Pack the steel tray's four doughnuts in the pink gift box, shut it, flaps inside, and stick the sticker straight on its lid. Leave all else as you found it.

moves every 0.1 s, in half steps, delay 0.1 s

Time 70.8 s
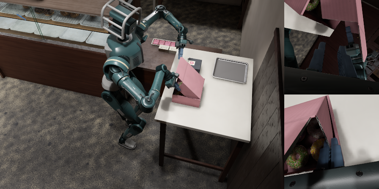C549 R557839550561577482469503405001e500801489 L561819610486557419521422441029e529785718

L505484495476500532500
L507482492476500530500e509506494
L509482492476498530500
L510482490478498529500
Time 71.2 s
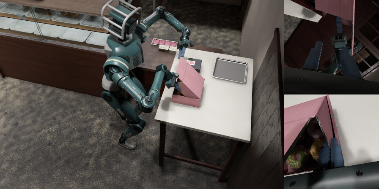C549 R557839550561578482469503405001e500801489 L563816610476537410539419456035e529788718

L510484490478500529500
L512482489476500530500
L512482489476498530500
L512482489477498527500
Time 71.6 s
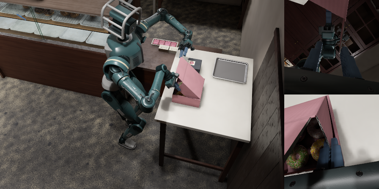C549 R557839550561577482469503405001e500801489 L565812608471515406557423470035e532791716

L509488494482500520500
L505492497487500515500
hold
hold
